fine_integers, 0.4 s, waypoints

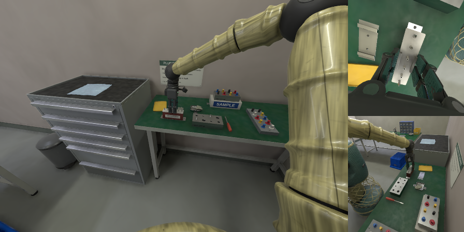R 770 -147 76, 2 -1 -100, -93 37 -2, 39. Base. Camera 136 -19 466, 80 -17 -57, -21 -98 0
77018,-14682,7551,-17517,25947,-267,3919,0,0,0

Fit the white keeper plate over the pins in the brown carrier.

77035,-14690,7527,-17595,25979,-274,5036,-1,1,-1
